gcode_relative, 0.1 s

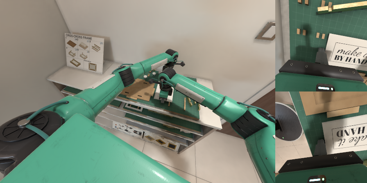R 562 86 836, -1 -8 -100, 98 18 -2, 0. L 796 131 836, 3 -7 -100, -98 -18 -1, 0. Base. Camera 127 39 1376, 59 33 -74, 48 -88 0

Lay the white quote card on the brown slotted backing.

T1 G91 G1 X2.1 Y0.4 Z0.0
T2 G91 G1 X-1.8 Y-0.3 Z-0.1 A0.0 B0.0 C0.0 S0.2
